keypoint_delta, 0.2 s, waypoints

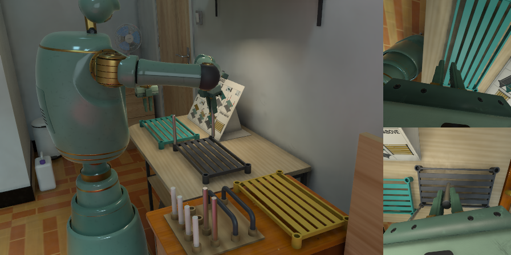R 72 492 1510, 15 98 9, 60 -2 -80, 15. L -249 559 1777, 1 100 0, 92 -1 38, 14. Base. Camera 714, -2 35 94, 100 5 0

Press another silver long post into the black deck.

R499511553511499490494499514 L500500500500500500500500500 B500500500
